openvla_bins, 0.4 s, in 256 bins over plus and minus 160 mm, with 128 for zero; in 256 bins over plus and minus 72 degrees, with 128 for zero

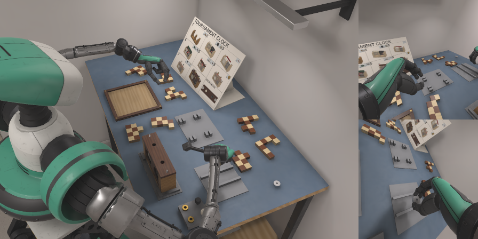R 137 173 1241, 1 72 70, 35 -66 67, 17, tips 16 30 124, 24 61 125, 6 62 125, -10 43 56, -22 42 51. L -77 -169 1444, 38 91 18, -92 39 -3, 14, tips 15 -32 124, 24 -61 126, 7 -61 125, -10 -40 66, -22 -39 59. Base. Camera 1096, 0 -71 -70

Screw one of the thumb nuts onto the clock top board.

66 88 138 128 127 127 5 128 128 128 128 128 128 128 128 128 128 128 128 128 128 128 128 128 128 128 128 128 37 128 128 128 128 128 128 128 128 128 128 128 128 128 128 128 128 128 128
